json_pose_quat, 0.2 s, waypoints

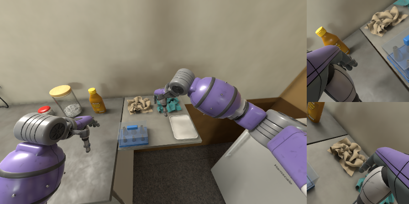R 519 -84 1042, 0 0 -100, 92 39 0, 61, tips 15 -5 125, 15 97 126, 6 44 74, -10 40 66. L 401 220 1015, 0 -1 -100, -100 0 0, 96, tips 15 12 123, 21 -106 124, 4 -106 125, -13 -107 122. Base. Head -6 40. Camera 105 -9 1431, 76 -8 -64, -10 -100 0
{"right": {"position": [0.519, -0.084, 1.042], "rotation": [0.001, -0.554, -0.832, 0.000], "gripper": 0.061, "thumb": [0.015, -0.005, 0.125], "index": [0.015, 0.097, 0.126], "middle": [0.006, 0.044, 0.074], "ring": [-0.010, 0.040, 0.066]}, "left": {"position": [0.401, 0.220, 1.015], "rotation": [0.001, 0.706, -0.708, 0.004], "gripper": 0.096, "thumb": [0.015, 0.012, 0.123], "index": [0.021, -0.106, 0.124], "middle": [0.004, -0.106, 0.125], "ring": [-0.013, -0.107, 0.122]}, "base": [0.000, 0.000, 0.000], "head": [-0.100, 0.701]}

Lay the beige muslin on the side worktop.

{"right": {"position": [0.538, -0.079, 1.031], "rotation": [0.001, -0.543, -0.840, 0.000], "gripper": 0.056, "thumb": [0.015, -0.002, 0.124], "index": [0.015, 0.093, 0.125]}, "head": [-0.102, 0.703]}
